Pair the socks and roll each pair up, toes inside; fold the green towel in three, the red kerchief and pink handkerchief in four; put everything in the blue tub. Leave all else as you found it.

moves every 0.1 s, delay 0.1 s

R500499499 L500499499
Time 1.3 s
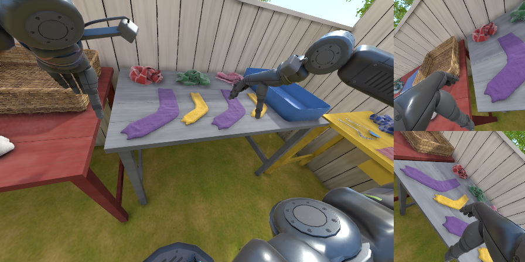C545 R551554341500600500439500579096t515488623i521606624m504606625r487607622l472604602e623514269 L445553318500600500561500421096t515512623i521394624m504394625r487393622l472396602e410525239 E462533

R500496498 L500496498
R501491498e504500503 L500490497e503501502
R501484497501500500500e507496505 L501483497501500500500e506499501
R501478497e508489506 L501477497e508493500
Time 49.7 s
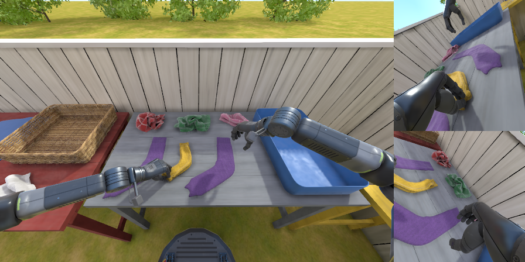C546 R549610341500600500449500586050t515514625i521580625m504579625r487580622l473582609e625570273 L467644318524595519427531439000t515465625i521451625m504448626r487451622l472444610e375579255 E500543

L500500500t500492499l500506499
Lt500492499m500503499
Lt501492499
L500501500t502485494i499505498m500505497
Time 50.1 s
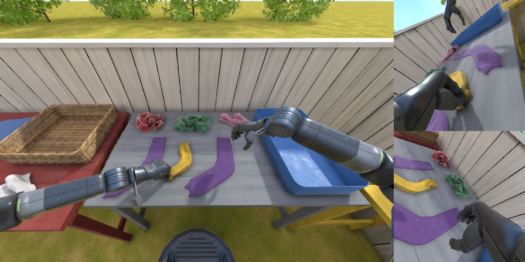C546 R549610341500600500449500586050t515514625i521580625m504579625r487580622l473582609e625570273 L467644318524595520427531439000t514460625i521452625m504451627r487453622l472451609e374580255 E500543

Lt504473487i499512494m501509495
Lt506463480i498519491m501511494
Lt506467481
Lt505470483i495517492m500511494
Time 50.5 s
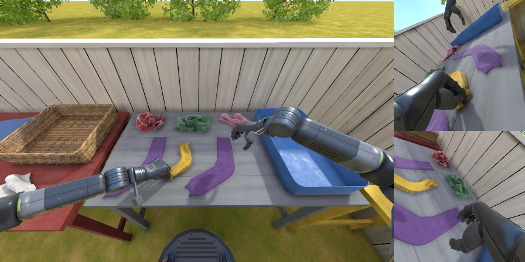C546 R549610341500600500449500586050t515514625i521580625m504579625r487580622l473582609e625570273 L467644318524595520427531439000t514453623i524451625m505452626r487453622l472451609e375580255 E500543

Li497518491
Lt506472484
L501498500499499502500
L501495501497499504500
L502492502494500507500
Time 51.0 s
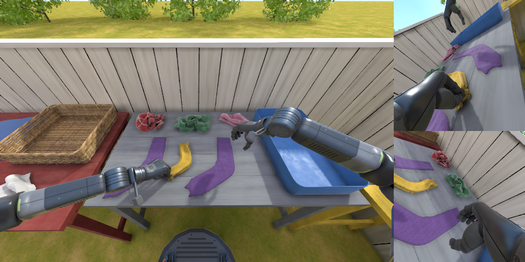C546 R549610341500600500449500586050t515514625i521580625m504579625r487580622l473582609e625570273 L467644318523595519427530438000t514452623i521450625m505452626r487453622l472451609e375580255 E500543

L503489502491500510500
L504489502490500512500
L504490502490500513500
L504491502490500513500
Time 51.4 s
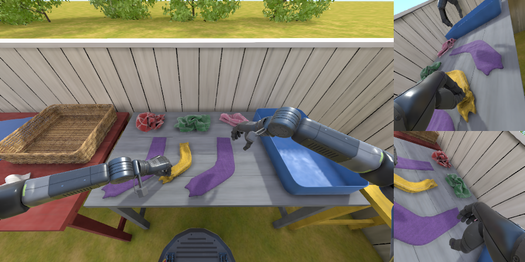C546 R549610341500600500450500586050t515514625i521580625m504579625r487580622l473582609e625570273 L467640319510599508425513436000t514452623i521450625m505452626r487453622l472451609e377577263 E500543

L504492502489500514500
L504494503489500513500
L504495503489500513500t502499500i500503499m499500499r500496500l500496500
L504495504489500513500
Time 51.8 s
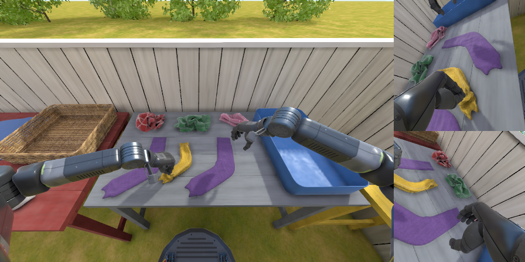C546 R549610341500600500450500586050t515514625i521580625m504579625r487580622l473582609e624570273 L468638319491599493424489436000t514452623i521450625m505452626r487453622l472451609e383575275 E500543

L505496504489500513500t502500500i500503499m499499499r500497500
L506497504490500513500t501499499
L505498503490500513500t501500499i499503499e528493527
L504499503490500513500t501502500i500502499m500499500
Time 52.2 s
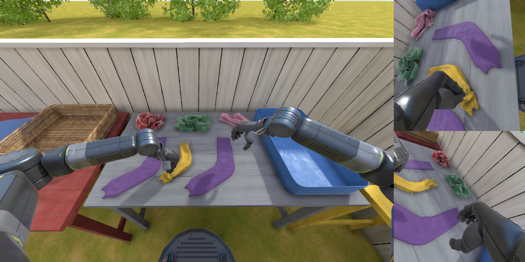C546 R549610341500600500450500586050t515514625i521580625m504579625r487580622l473582609e624570273 L469636320473594477429465439000t514453623i522448626m504450625r487449622l472448609e393573286 E500543

L504500503490500513500t501503500m499499500
L505501503489500513500t500502500
L505501503489500513500
L504502503490500513500t500501500i500501500
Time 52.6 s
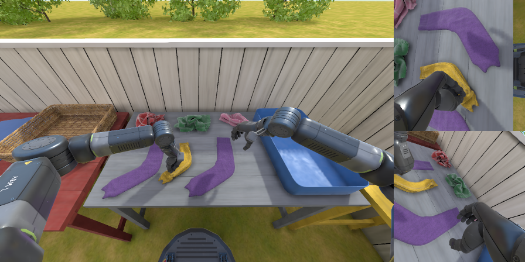C546 R549610341500600500450500586050t515514625i521580625m504579625r487580622l473582609e624570273 L470636321456582463438443447000t514454622i523449626m503450625r487449622l472447609e405571296 E500543

L503503503490500513500m500499501
L503504502491500511500
L502503501493500509500
L501501500496501505500
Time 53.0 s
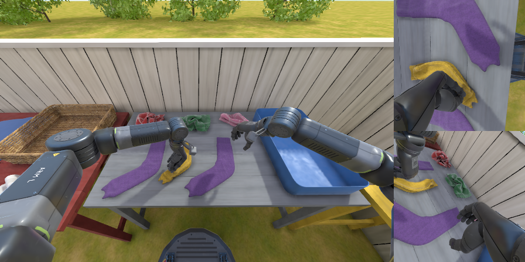C546 R549610341500600500449500586050t515514625i521580625m504579625r487580622l473582609e624570273 L472637322443566452450425457000t513454622i523449626m503450626r487449622l472447609e417572302 E500543

L500500500498500502500t500501500
hold
R499499499 L499499499500500500500t500501500
Lt500501500
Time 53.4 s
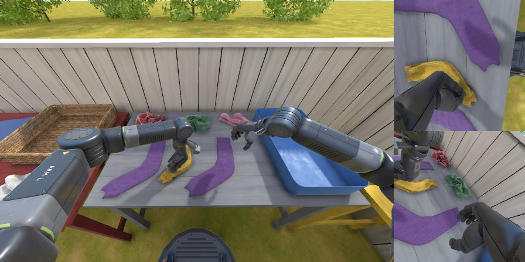C546 R549610341500600500449500586050t515514625i521580625m504579625r487580622l473582609e624570273 L472637322440561449454421460000t513454622i523449626m503450626r487449622l472447609e421572303 E500543

L499499499501500499500t500504501i500498501m499497501r500498500l500498501
L498498498503500496500t500514502i501488502m499487502r500489501l499491502
L496497497506500493500t500525502i501479502m498481501r500483501l499482501
L494496496509500490500t500525501i500478501m500478500r500481500l500483500
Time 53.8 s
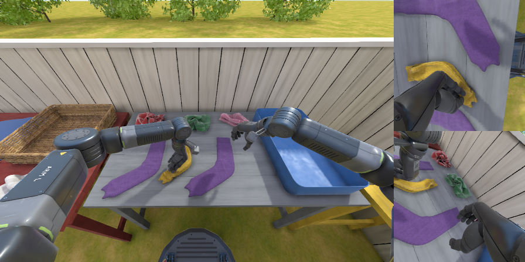C546 R549610341500600500449500586050t515514625i521580625m504579625r487580622l473582609e624570273 L472637322442565451451424458004t513462623i523444627m502442627r487443622l471442610e420572303 E500543

L493495495510500488500t501517500i500482500m501485499r500488499l501488499
L493495495510500487500t501507500i499492497l501491499
L494496496510500487500i499496498m502498499r500495499l501493499
L494497496510500487500i499498498r500496500
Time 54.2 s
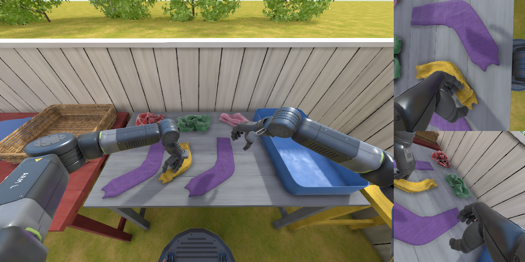C546 R549610341500600500449500586050t515514625i521580625m504579625r487580622l473582609e624570273 L470636321454580461439440448043t514483624i523425627m503424626r487428622l472425610e408572297 E500543

L494498496511500487500i499499499e471499480
L494498495510500488500
L495498495510500488500t501499501i499501500
L495498496510500487500
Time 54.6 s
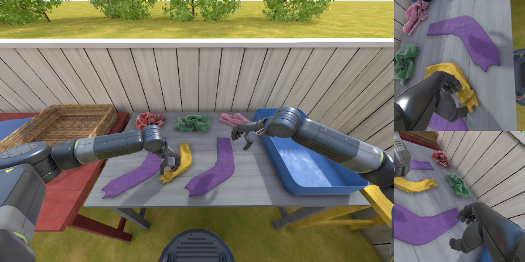C546 R549610341500600500450500586050t515514625i521580625m504579625r487580622l473582609e624570273 L468636320470592475430460441044t514483624i522424626m504424626r487424622l473422609e395572289 E500543

L495499496510500487500
L495500496511500488500
L496502495510500488500
L496504496510500488500
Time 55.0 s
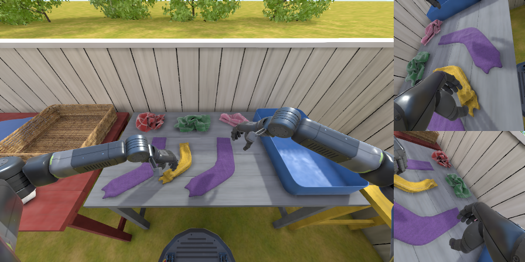C546 R549611341500600500449500586050t515514625i521580625m504579625r487580622l473582609e625570273 L467636319487599490425483436043t515482625i521425626m504424626r487424622l473422609e386573278 E500543

L496507497510500488500
L497511497509500489500
L498512497506500492500
L499512498503500496500
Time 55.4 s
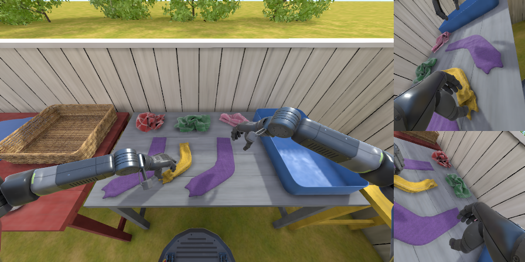C546 R549610341500600500449500586050t515514625i521580625m504579625r487580622l473582609e625570273 L467639319501600502424502435043t515482625i521425626m504424626r487424622l473422609e379575268 E500543

L500508499
L500504499
hold
hold
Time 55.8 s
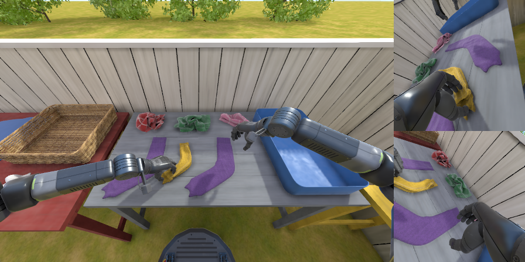C546 R549610341500600500450500586050t515514625i521580625m504579625r487580622l473582609e624570273 L467643319505600505424507436043t515482625i521425626m504424626r487424622l473422609e378577266 E500543

hold
L500500500
L500501500
L501502500
L500502500
L500502499
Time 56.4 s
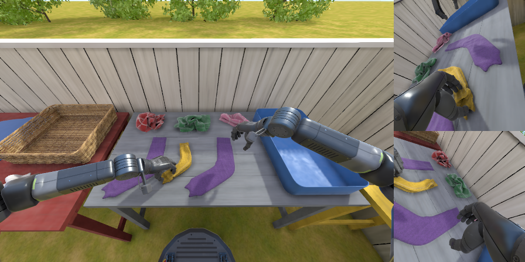C546 R549610341500600500449500586050t515514625i521580625m504579625r487580622l473582609e624570273 L467644319505600505424507436042t515482625i521425626m504424626r487424622l473422609e379578266 E500543

L500502499
hold
Lt501500499m500500499
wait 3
Lt500498500i500504499m500502500r500503500l500504500
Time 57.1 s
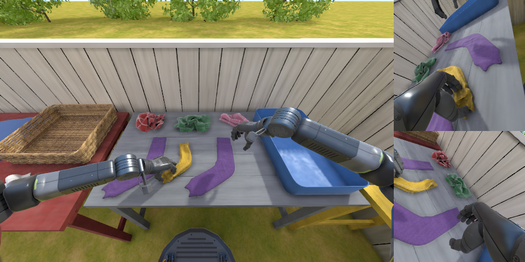C546 R549610341500600500449500586050t515514625i521580625m504579625r487580622l473582609e624570273 L467644319505600505424507436043t515482624i521425626m504424625r487424622l473422609e379578266 E500543

L500501500500500499500t500496501i500506500m500504501r500505500l500506500
Lr500505500l500506500
L500501500t500496500i500505500m500504500r500505500l500505500
L501502500t500495500i500506500m500506500r500505500l500505500
L501502501t501495500i500506500r500505500l500505500
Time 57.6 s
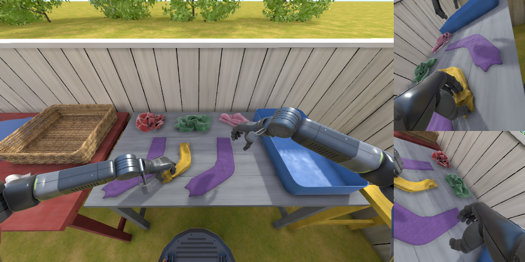C546 R549610341500600500449500586050t515514625i521580625m504579625r487580622l473582609e624570274 L467644319505600505424507436034t514479624i521431626m504429625r487431622l472429609e379578266 E500543

Lt501495500i500506500m500505500r500505500l500505500
L501501500t501495500i500507500m500505500r500505500l500505500
L501501500t500494500i500507500m500505500r500505500l500505500
L501502500t500495500i500507500m500505500r500506500l500505500
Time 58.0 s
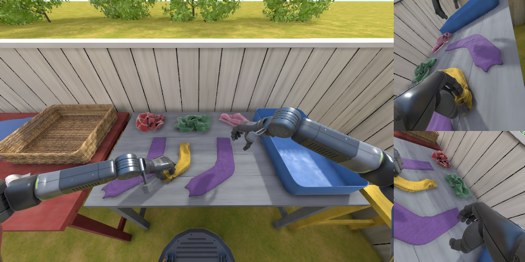C546 R549610341500600500449500586050t515514625i521580625m504579625r487580622l473582609e624570273 L467644320505600505424507436023t515474625i521438626m504436625r487437622l472435609e379578266 E500543

L501502500t500494500i500508499m500505500r500506500l500505500
L501502500500500500500t500494500i500508499m500505500r500506500l500505500
Lt500494500i500508499m500505500r500506500l500505500
Lt500494500i500506499m500505500r500506500l500505500
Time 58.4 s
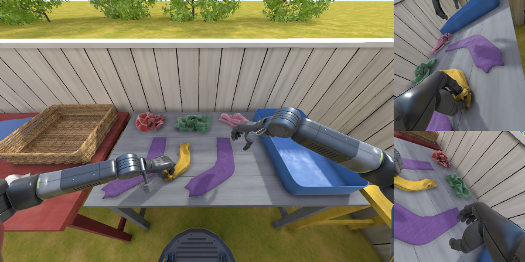C546 R549610341500600500449500586050t515514625i521580625m504579625r487580622l473582609e624570273 L468644320506600505424508436011t515469625i521445626m504441625r487443622l472441609e379579267 E500543

L500502499t501493499i500507498m500505500r500506500l500505500
Lt501493499m500505500r500506500l501505500
L500502500t501492499m500505500l501505500
Lt501497499i499501500m500505500l500504500
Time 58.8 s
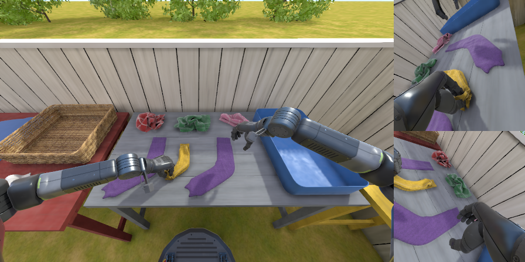C546 R549610341500600500449500586050t515514625i521580625m504579625r487580622l473582609e624570273 L468644320506600505424508436003t514466625i522449626m504447625r487451622l472448609e379579267 E500543

L500502499m500505500
Lt501488497i499505498m500502499
Lt503474491i499512495m501505497
Lt505463483i498518491m501507495
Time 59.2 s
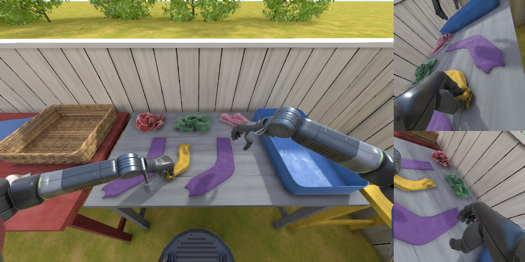C546 R549610341500600500449500586050t515514625i521580625m504579625r487580622l473582609e624570273 L468644321506600505424508436000t514465625i521449626m504450625r487453622l472451609e380579267 E500543

Lt505462481i498520490m501509495
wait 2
Li498521490
hold
L500500500498500501500
L501497500496500504500
L502492501494500507500
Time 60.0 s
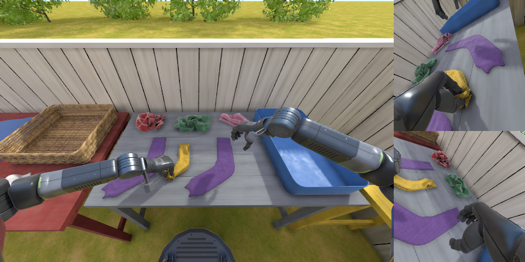C546 R549610341500600500449500586050t515514625i521580625m504579625r487580622l473582609e625570273 L468644321505600504424507436000t514463625i521449626m504449625r487453622l472451609e380579267 E500543

L503487502491500510500
L504487503490500512500
L504489503489500514500
L505492503489500514500
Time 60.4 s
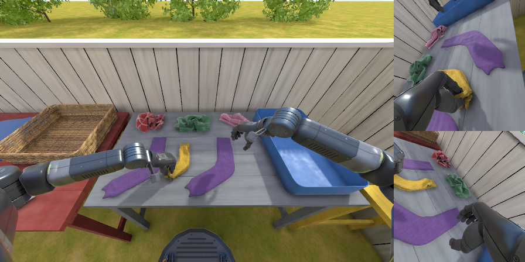C546 R549610341500600500450500586050t515514625i521580625m504579625r487580622l473582609e625570273 L469640321492599493424489436000t514462625i522449626m504449625r487453622l472451609e384576276 E500543

L505493504489500513500
L505495504490500513500
L506496504490500513500
L506497504489500513500
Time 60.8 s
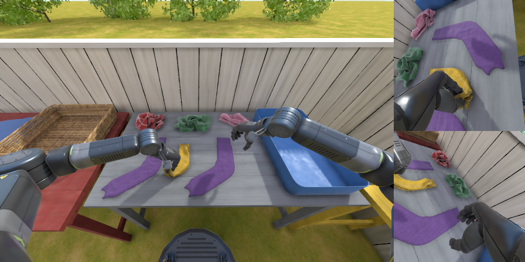C546 R549610341500600500450500586050t515514625i521580625m504579625r487580622l473582609e624570273 L470638322473594477429465439000t514462625i522449626m504449625r487453622l472451609e394574287 E500543

L505499504489500513500
L505500504489499513500
L505502503489499513500
L505503503489499513500
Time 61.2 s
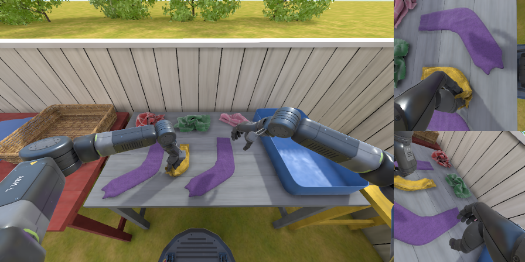C546 R549611341500600500450500586050t515514625i521580625m504579625r487580622l473582609e624570273 L472637323457582462438443447000t514462625i522449626m504449625r487453622l472451609e406573296 E500543

L504504503490498513500
L503504503491498511500
L502504502493499508500
L501502501496500505500
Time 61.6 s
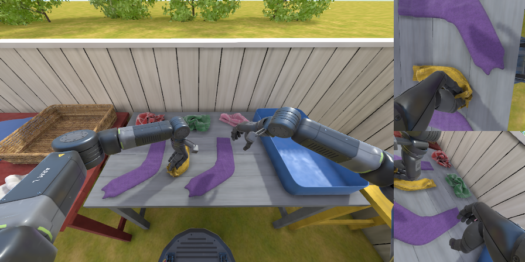C546 R549611341500600500449500586050t515514625i521580625m504579625r487580622l473582609e624570273 L473638324445566449451425456000t514462625i522449626m504449625r487453622l472451609e420573302 E500543

hold
L499500499500500501500
hold
hold
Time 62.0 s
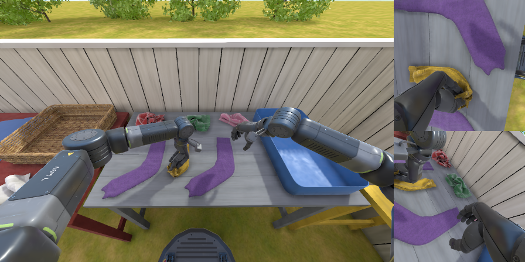C546 R549610341500600500449500586050t515514625i521580625m504579625r487580622l473582609e624570273 L473639325442561447454421459000t514462625i522449626m504449625r487453622l472451609e424574303 E500543

hold
L501498500501500499500
L502498502502499497500
L503498503504498496500
L503499504505497495500e494497499
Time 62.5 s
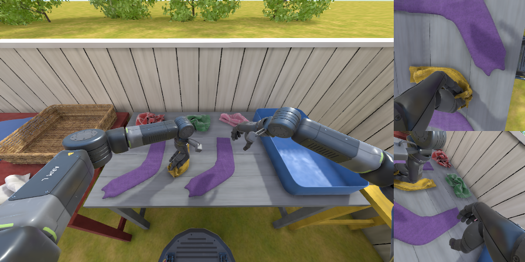C546 R549611341500600500449500586050t515514625i521580625m504579625r487580622l473582609e624570273 L474639325443563447454422457000t514462625i522449626m504449625r487453622l472451609e423574303 E500543

L503498505505497494500
L504498505505497494500
L504500504505497495500
L504501504505497495500
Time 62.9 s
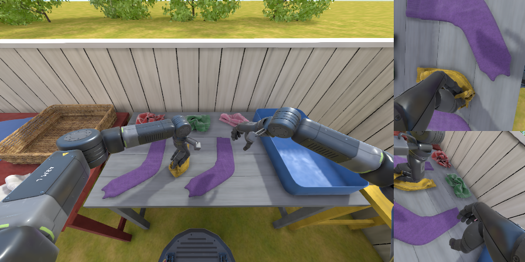C546 R549611341500600500450500586050t515514625i521580625m504579625r487580622l473582609e624570273 L476639328450571450450429450000t514462625i522449626m504449625r487453622l472451609e421573303 E500543

L503501504505497495500
L503502504504498496500
L502502503503498497500
L501502502503498497500
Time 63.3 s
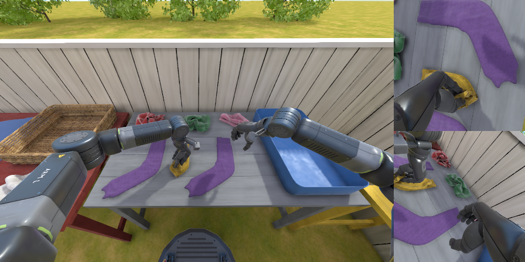C546 R549611341500600500449500586050t515514625i521580625m504579625r487580622l473582609e624570273 L478640330457577453448436444000t514462625i522449626m504449625r487453622l472451609e418574302 E500543

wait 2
L500499499
hold
Li497520491
L500498500t504477490i498509496m500500498r499492501l498493502
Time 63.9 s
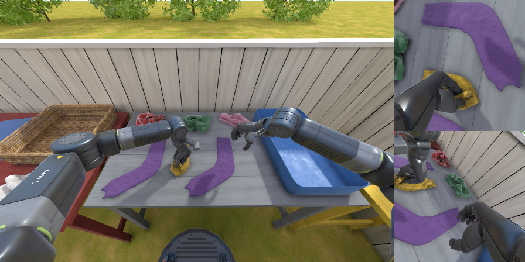C546 R549611341500600500449500586050t515514625i521580625m504579625r487580622l473582609e624570273 L479641331459579454447439441000t514462625i522449626m504449625r487453622l472451609e417574301 E500543

L501496501t501503499i499486501m500489500r499481501l498481502
L502493503501500500500t501523500i500473500m500477500r500471500l499474501
L503491503502500499500t501528500i500474499m500479500r501474500l502476499
L504490504505500496500t500522500i500482498m500485500r501486499
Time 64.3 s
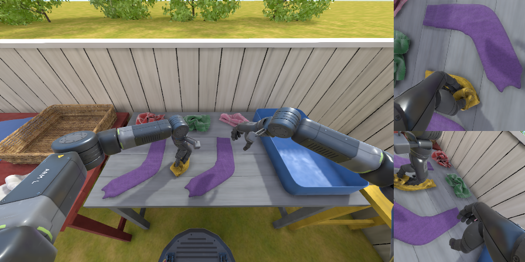C546 R549611341500600500449500586050t515514625i521580625m504579625r487580622l473582609e624570273 L480639332459579455447439441025t515472625i521432627m504434625r486430623l470430611e418574302 E500543

L503490503507500493500t500508499i500493499m500490500r501494499l502492498
L500489500509500492500t500501500m500495500
L497488498511500490500
L496488496511500490500i500501500
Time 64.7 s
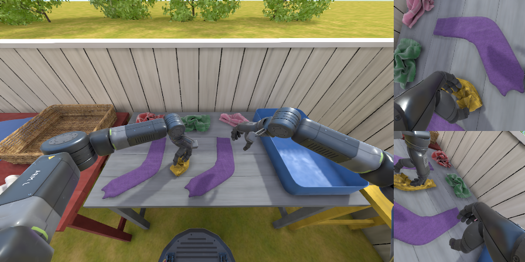C546 R549611341500600500449500586050t515514625i521580625m504579625r487580622l473582609e624570273 L481636333467587464442451435051t515487624i521420625m504421625r488420622l472418609e414573300 E500543

L496489496511500490500t500499500
L496490495511500490500
L495490494512500489500
L494492493512500488500
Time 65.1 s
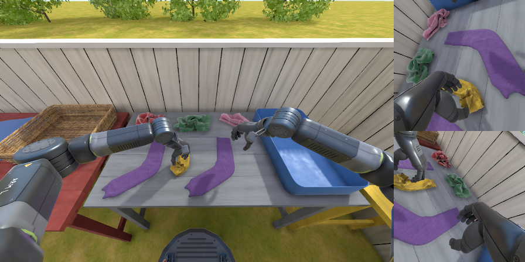C546 R549611341500600500450500586050t515514625i521580625m504579625r487580622l473582609e624570273 L480632332481596480436472428050t515486624i521421625m504421625r488420622l472418609e403573294 E500543

L493494492512500488500e473502478
L492495492512500489500
L492496491512500489500
L493497492510500491500
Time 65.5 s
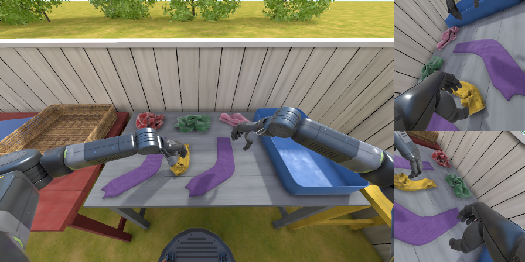C546 R549610341500600500449500586050t515514625i521580625m504579625r487580622l473582609e624570273 L479629330495600495434493426050t515486624i521421625m504421625r488420622l472418609e392574285 E500543

L495498494507500494500
L498499496504500496500
hold
hold
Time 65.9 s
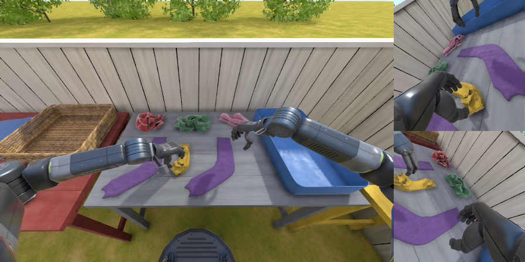C546 R549610341500600500450500586050t515514625i521580625m504579625r487580622l473582609e625570273 L477629328506600507434509426050t515486624i521421625m504421625r488420622l472418609e385576277 E500543

L500499500
Lt500498500i500502500m500502500r500502500l500502500
L498501497501501499500t500495500m500501500
L496504493503501497500t500498500m500501500
